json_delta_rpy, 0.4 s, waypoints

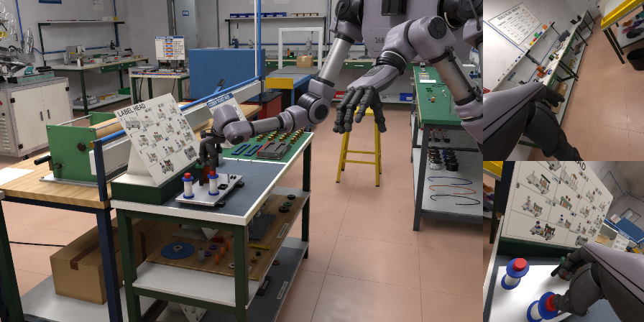R 485 -454 933, 1 -4 -100, 0 -100 4, 33, tips 13 23 124, 23 71 125, 5 71 126, -11 40 66, -27 38 59. L 439 230 1196, 13 16 -98, -99 11 -12, 96, tips 15 12 123, 26 -105 124, 5 -106 125, -16 -106 122, -40 -102 103. Base. Camera 1144 921 1424, -48 -83 -30, -86 51 -2

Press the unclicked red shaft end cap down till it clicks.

{"right": {"position": {"x": -3.1, "y": 0.9, "z": -16.0}, "rotation": {"roll": -0.1, "pitch": 0.3, "yaw": -0.1}, "thumb": {"thumb_x": 3.0, "thumb_y": 0.0, "thumb_z": 1.0}, "index": {"index_x": 0.4, "index_y": 0.0, "index_z": 0.0}, "middle": {"middle_x": 0.0, "middle_y": -0.1, "middle_z": 0.0}, "ring": {"ring_x": -0.1, "ring_y": 0.2, "ring_z": -0.3}, "little": {"little_x": -0.3, "little_y": -0.1, "little_z": 0.1}}, "left": {"position": {"x": -0.7, "y": 0.6, "z": -0.3}, "rotation": {"roll": 0.0, "pitch": 0.1, "yaw": 0.0}}, "base": {"forward": 0.0, "left": -0.2, "turn_left": 0.0}}
